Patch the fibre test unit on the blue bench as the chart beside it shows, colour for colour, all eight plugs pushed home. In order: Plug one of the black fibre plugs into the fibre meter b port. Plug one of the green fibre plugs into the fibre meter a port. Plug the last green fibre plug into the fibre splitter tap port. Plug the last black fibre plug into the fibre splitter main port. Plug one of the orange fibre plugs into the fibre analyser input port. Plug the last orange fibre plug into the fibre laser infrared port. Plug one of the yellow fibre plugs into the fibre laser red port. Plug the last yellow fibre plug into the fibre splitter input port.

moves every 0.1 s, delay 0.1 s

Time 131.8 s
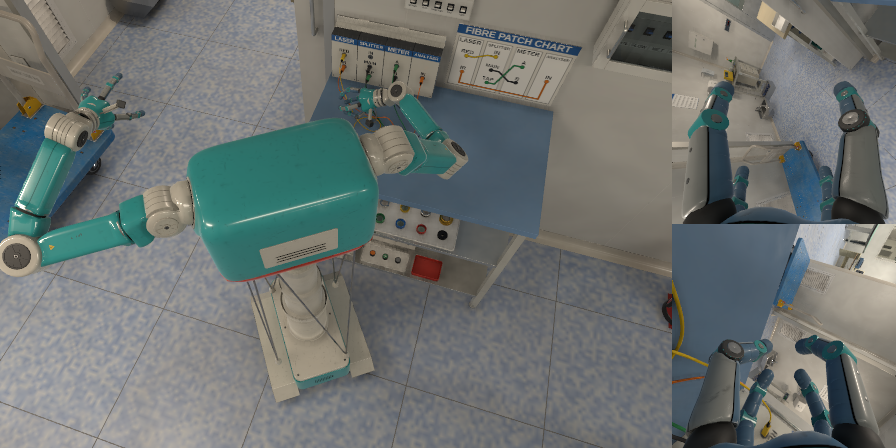C560 R508815543414548516465421550038t500474623i526500623m500526623r474500623e584788470 L356733472510547588591531473126t500573623i573500623m500427623r427500623e327742365

R503502487496483494500
R502502487496483493500
R502502487496483493500
R502503487497483492500
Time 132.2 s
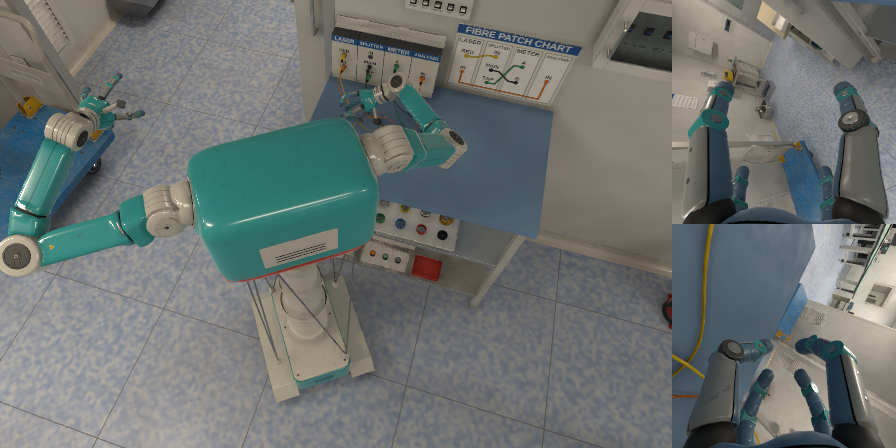C560 R509816538417555494448427544038t500474623i526500623m500526623r474500623e583785475 L356733472510547588591531473126t500573623i573500623m500427623r427500623e327742365

R502503487497483492500
R502503487498483492500
R502503486498483492500
R502503485499483492500
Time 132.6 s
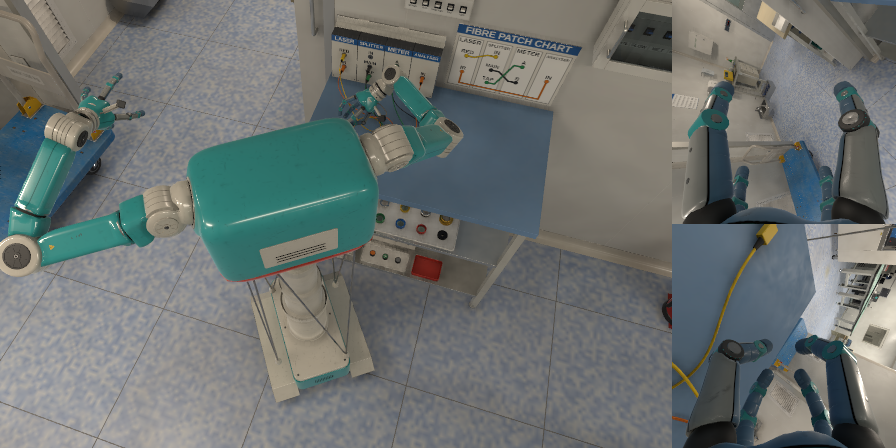C560 R510818532428563471431435532038t500474623i526500623m500526623r474500623e581781482 L356733472510547588591531473126t500573623i573500623m500427623r427500623e327742365

R502503485499483492500
R502503485500483492500
R502504484501483493500
R502505482501482494500
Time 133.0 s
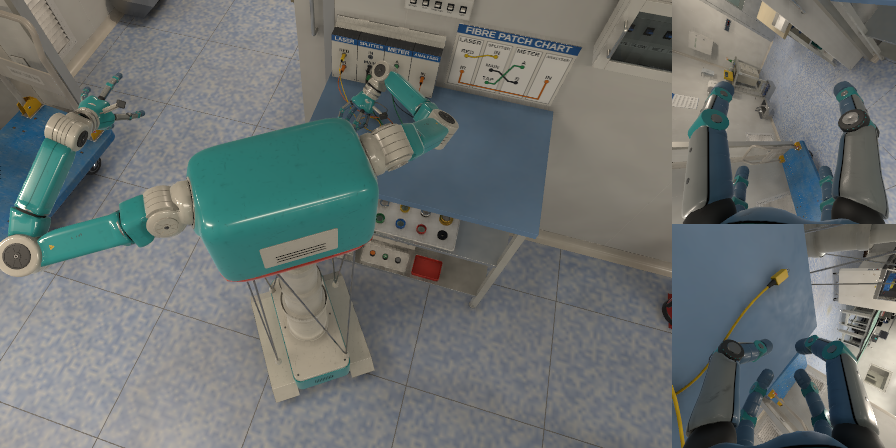C560 R511820524448571452417446510038t500474623i526500623m500526623r474500623e577779488 L356733472510547588591531473126t500573623i573500623m500427623r427500623e327742365

R502506481501482495500
R502506481501483496500
R502508481501484497500
R501508483501485498500e497497504
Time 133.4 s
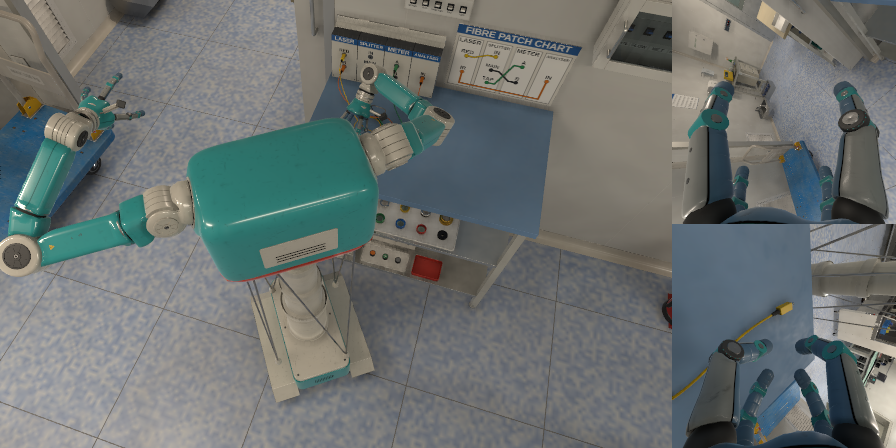C560 R512823517465574443413451490038t500474623i526500623m500526623r474500623e575778490 L356733472510547588591531473126t500573623i573500623m500427623r427500623e327742365

R500508485501488499500e499494505
R500508488e501498501
R500508490500498500500e502502497
R501505494500499500500
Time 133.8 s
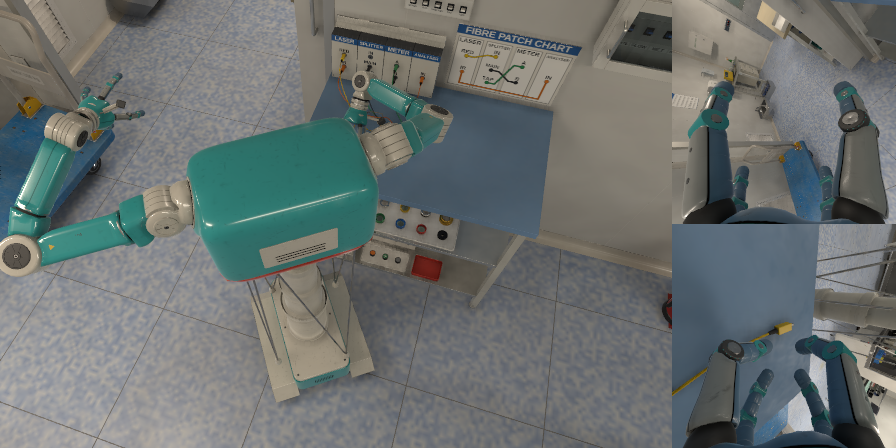C560 R513828510477575439415453475038t500474623i526500623m500526623r474500623e575778490 L356733472510547588591531473126t500573623i573500623m500427623r427500623e327742365

R500501498
hold
hold
R501502490500502500500
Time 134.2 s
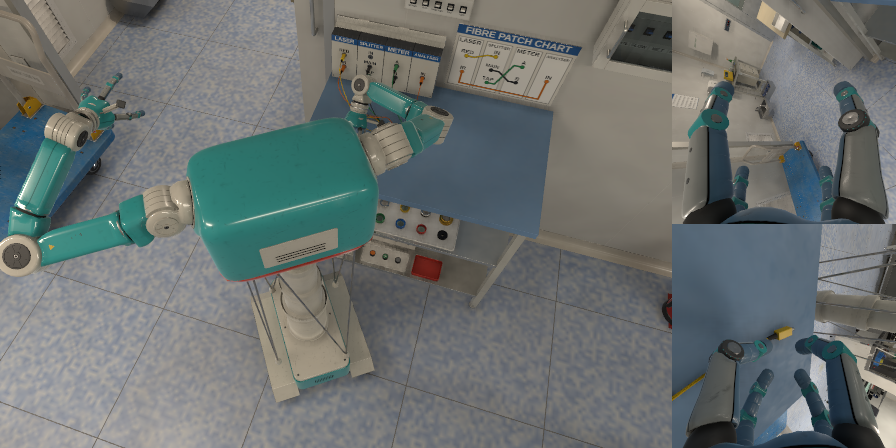C560 R513829509477575438415453474038t500474623i526500623m500526623r474500623e575778490 L356733472510547588591531473126t500573623i573500623m500427623r427500623e327742365

R501505481500504500500
R501509478500504500500
R500511481500503500500
R500512487500502500500
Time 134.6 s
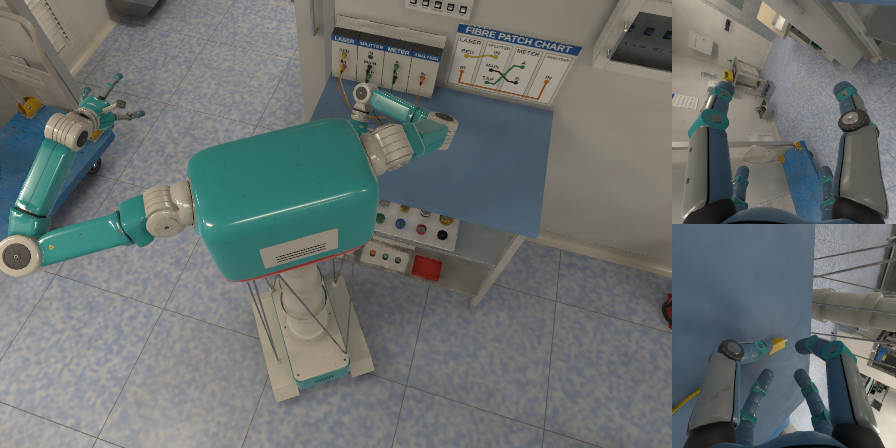C560 R513832502474575440414453478038t500474623i526500623m500526623r474500623e578780486 L356733471510547588591531473126t500573623i573500623m500427623r427500623e327742365

R500511492t500503500i497500500m500497500r503500500
R500508496t500505498i494500498m500493497r508500497
R500505498t500510496i484500494m500483493r517500493
R500504499t500518491i472500485m500471484r527500485
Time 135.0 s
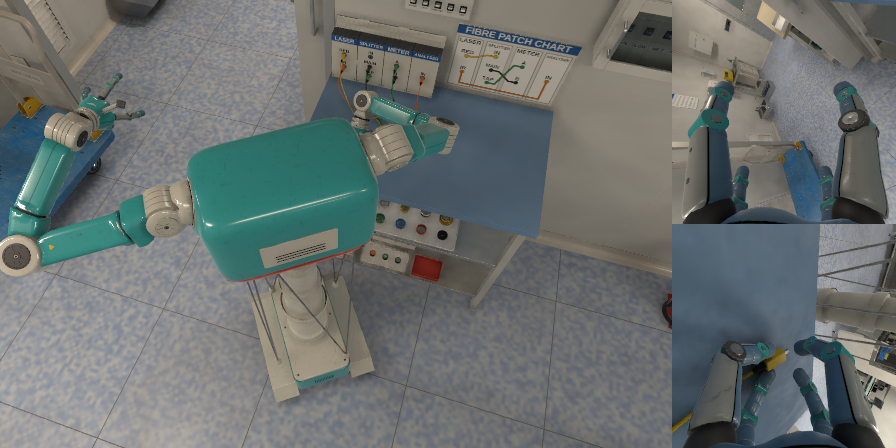C560 R513837499474576440414454479025t500481621i520500621m500519621r481500621e579782483 L356733471510547588591531473126t500573623i573500623m500427623r427500623e327742365

R500503499t500522487i468500478m500468478r531500478
R500501500t500516491i480500487m500480487r522500486
R500501499t500513494i490500495m500490495r519500489
R500502499t500515492i487500493m500488493r522500486
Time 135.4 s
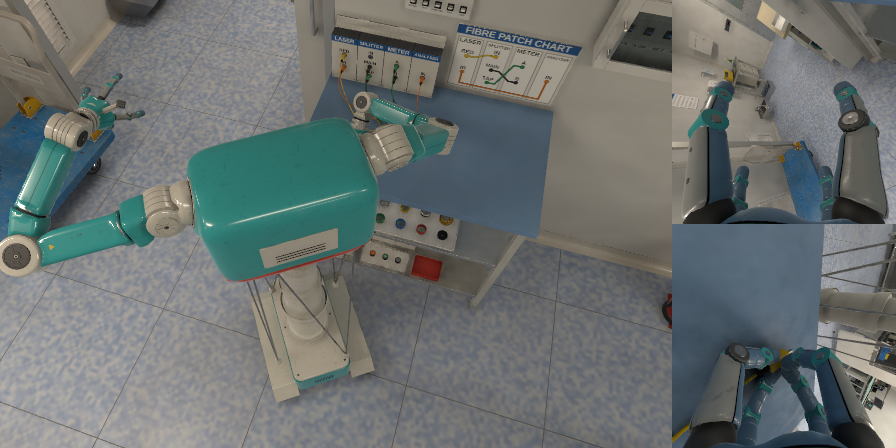C560 R512837499474575440414453479006t500485619i506500615m500505614r487500619e579782483 L356733471510547588591531473126t500573623i573500623m500427623r427500623e327742365

Rt500517490i484500490m500485490r525500483
R500503499t500519488i483500487m500483488r526500480
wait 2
R500491500
R501478502500501500500
R501469507500505500500t500516490i486500490m500486490r524500483
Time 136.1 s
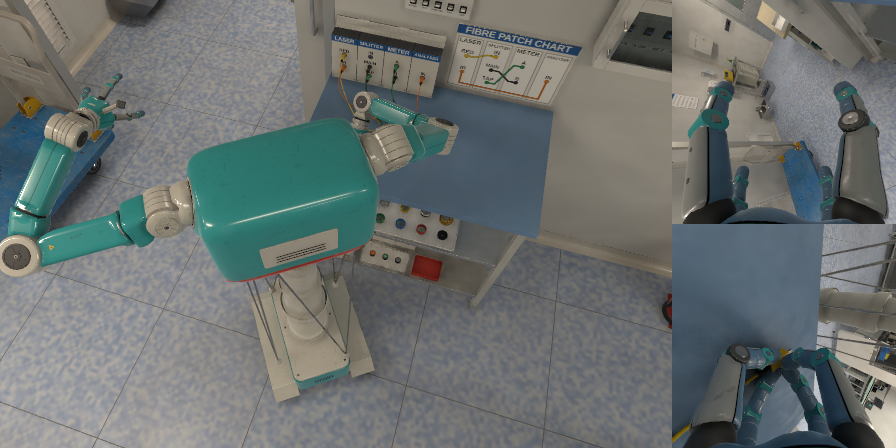C560 R512835499474575440414453480006t500486619i506500615m500505615r487500619e580781484 L356733472510547588591531473126t500573623i573500623m500427623r427500623e327742365

R502468510500510500500t500511494i492500495m500492496r518500489
R503473512500515500500
R504479513500518500500
R503484514500519500500
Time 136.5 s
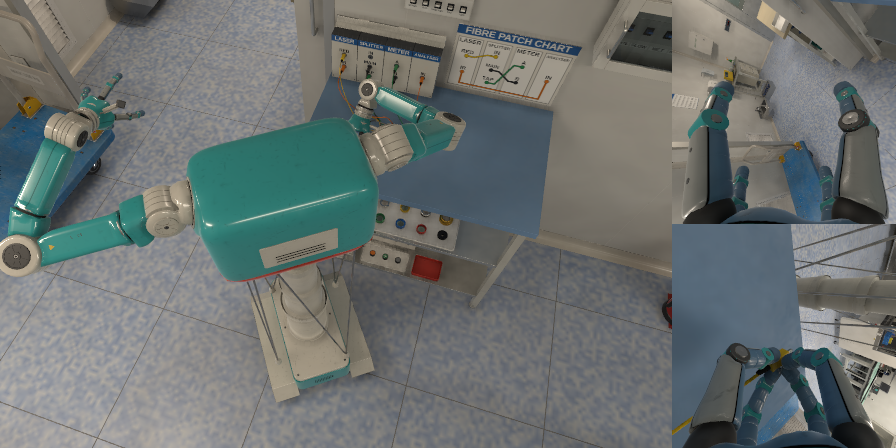C560 R513823504464576446412454495006t500485620i506500616m500505615r487500620e585776482 L356733472510547588591531473126t500573623i573500623m500427623r427500623e327742365

R503486514499519501500
R503488514499519501500
R503490514500519500500
R503492515500518500500
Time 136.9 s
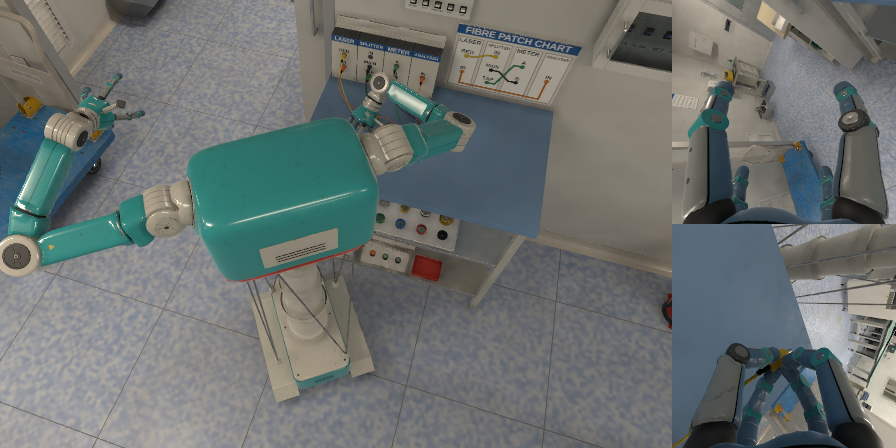C560 R514818511449575458414453520006t500485620i506500616m500505616r487500620e590773479 L356733472510547588591531473126t500573623i573500623m500427623r427500623e327742365

R503494515500518500500
R503494514500519500500
R503494513500519500500
R502494513500519500500
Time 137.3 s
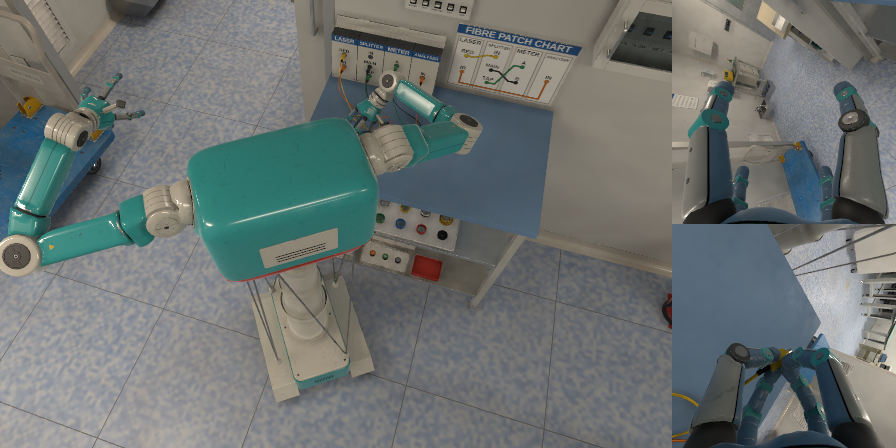C560 R516815518440575474423454543006t500485620i506500616m500505616r487500620e594771475 L356733472510547588591531473126t500573623i573500623m500427623r427500623e327742365

R502495513500519500500
R502495513500519500500
R502494513500519501500
R502495513500519501500
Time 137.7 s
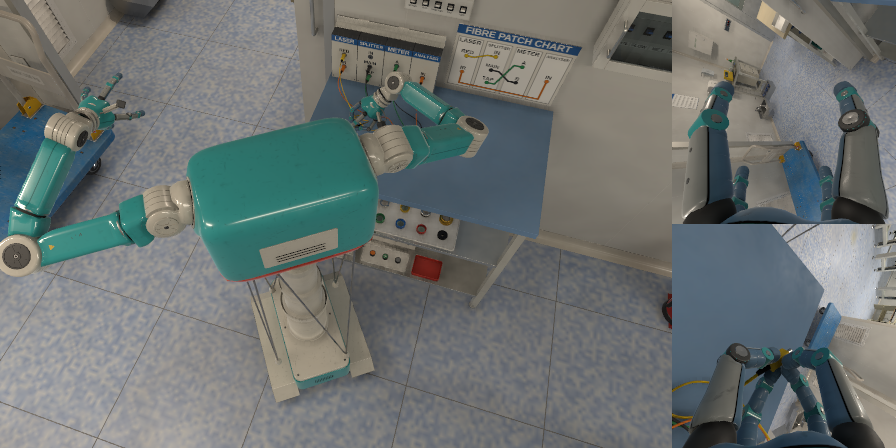C560 R516814524435575492438454563006t500485620i506500616m500505616r487500620e597770471 L356733472510547588591531473126t500573623i573500623m500427623r427500623e327742365

R502495512500519500500e507493495
R502495512500519500500
R501494512500519500500
R502495512500519500500
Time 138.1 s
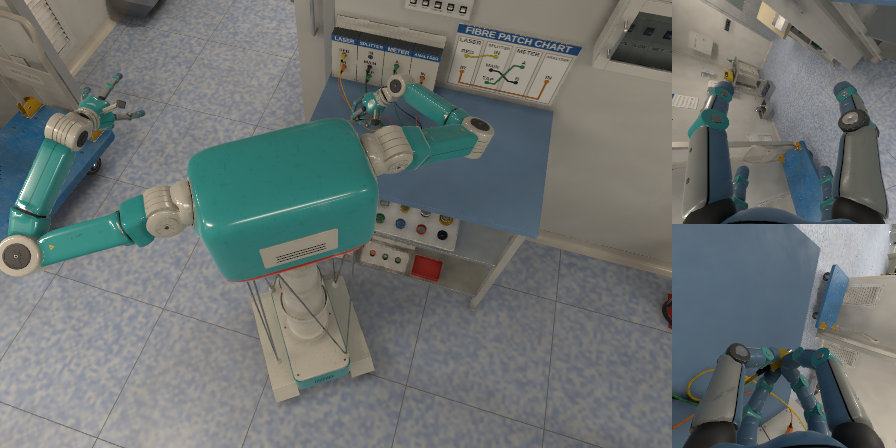C560 R517812529435575508456453577006t500485620i506500616m500505616r487500620e599768470 L356733472510547588591531473126t500573623i573500623m500427623r427500623e327742365

R502495512501519500500
R501495512500519500500
R501494513500519500500
R501494513500519500500
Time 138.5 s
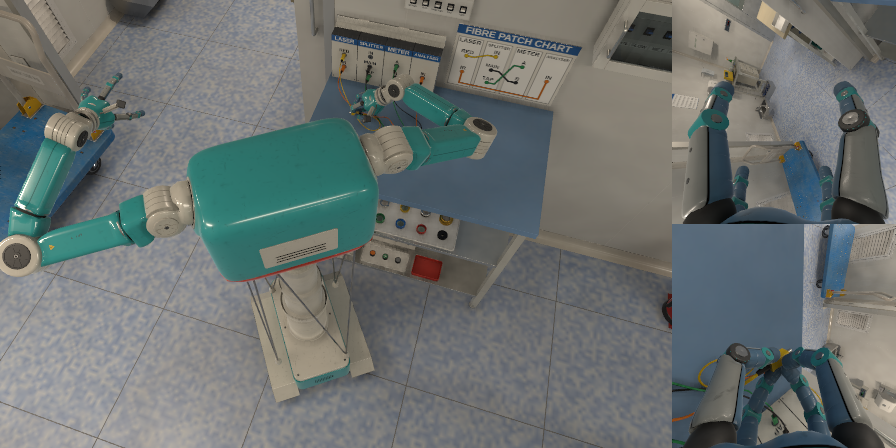C560 R518810536441576528482454587006t500485620i506500616m500505616r487500620e600767468 L356733472510547588591531473126t500573623i573500623m500427623r427500623e327742365

R502495513500519501500
R501495512500519501500
R501495512500519500500
R501494513500519500500
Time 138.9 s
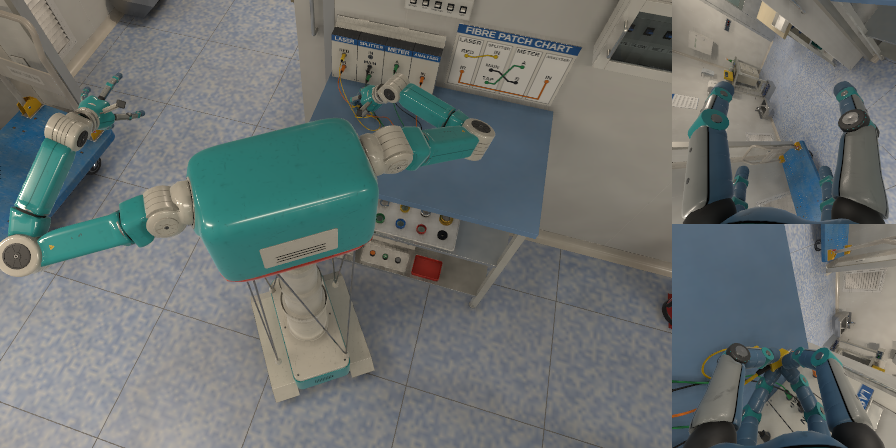C560 R519809542451575544507453588006t500485620i506500616m500505616r487500620e598770469 L356733472510547588591531473126t500573623i573500623m500427623r427500623e327742365

R502494513500519500500
R502495513500519500500
R501495514500519500500
R501495514500519500500
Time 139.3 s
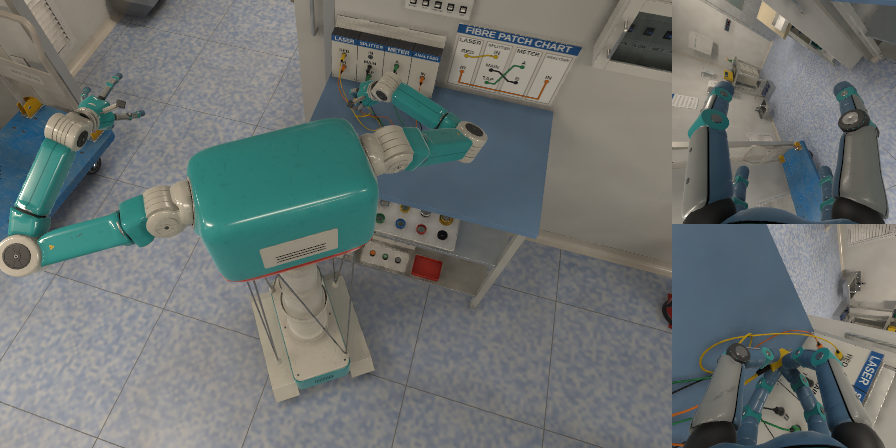C560 R521807548465575556531453583006t500485620i506500616m500505616r487500620e593776472 L356733472510547588591531473126t500573623i573500623m500427623r427500623e327742365

R502495514500519500500
R502495514500519500500
R502495515500519500500
R502496516500519500500
